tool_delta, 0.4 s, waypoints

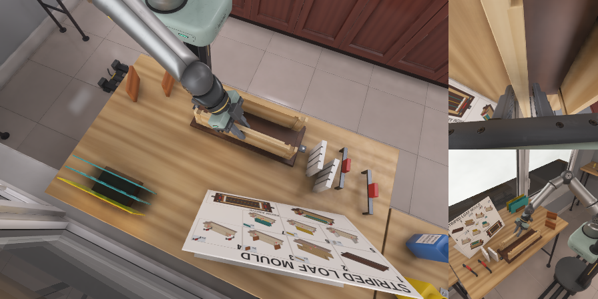R 65 621 280, 56 79 -24, 40 0 92, 28. Base. Camera 701, 1 94 33, 100 -1 0

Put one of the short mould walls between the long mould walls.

R492502446505504507508 B500500500
